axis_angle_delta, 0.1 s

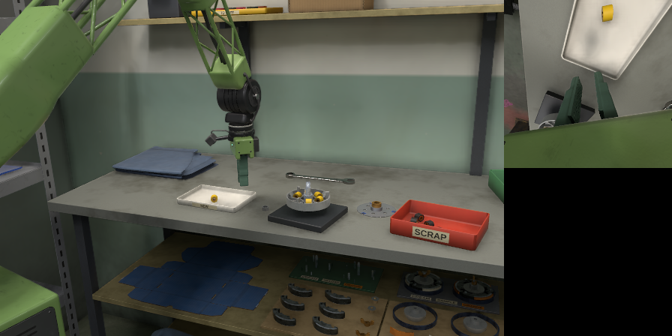R 870 84 63, -1 0 -100, 69 73 0, 23. Base. Camera -145 -722 511, 76 58 -30, 60 -80 -4

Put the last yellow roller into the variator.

position: -1.0 4.7 -1.2; rotation: -0.01 -0.01 -1.00 3.2
